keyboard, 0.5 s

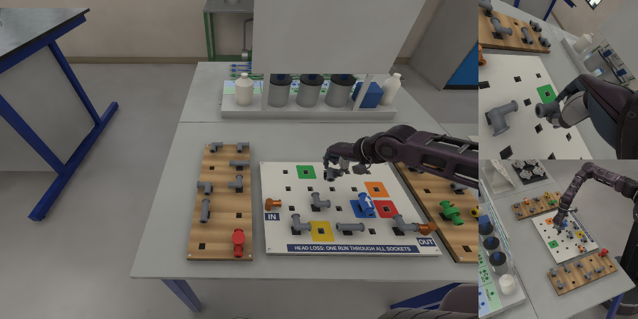R 265 484 404, 0 100 0, -49 0 87, 14, tips 12 20 104, 12 55 106, 5 37 59, -9 34 53, -18 33 48. Base. Head -15 47. Camera 574, 0 74 68, 100 0 0

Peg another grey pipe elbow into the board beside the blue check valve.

> d22 f30 s5 q12 x14
